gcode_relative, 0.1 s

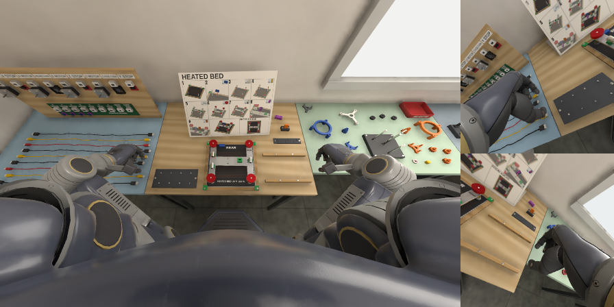R 326 -340 150, 0 0 -100, 100 0 0, 17, tips 15 24 125, 15 69 126, 6 43 75, -10 41 66, -21 39 59. L 324 340 151, 0 0 -100, -100 1 0, 21, tips 15 -22 124, 16 -72 126, 6 -43 74, -10 -40 66, -21 -39 59. Base. Head 0 63. Camera 95 0 685, 45 0 -89, 0 -100 0

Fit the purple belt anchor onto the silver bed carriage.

T1 G91 G1 X18.5 Y3.8 Z-4.7 A0.9 B0.0 C-0.9 S16.7
T2 G91 G1 X0.0 Y0.0 Z0.0 A0.0 B0.0 C0.0 S20.9
